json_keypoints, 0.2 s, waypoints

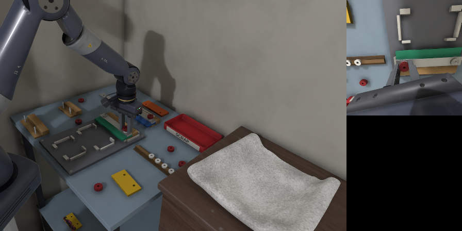R 418 -287 57, 0 0 -100, 34 94 0, 25. Camera -380 -543 652, 84 9 -53, 17 -98 10
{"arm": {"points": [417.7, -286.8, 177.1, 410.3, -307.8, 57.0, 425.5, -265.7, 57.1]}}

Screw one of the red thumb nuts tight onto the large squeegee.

{"arm": {"points": [417.8, -286.6, 178.1, 410.4, -311.4, 58.1, 425.5, -261.5, 58.1]}}
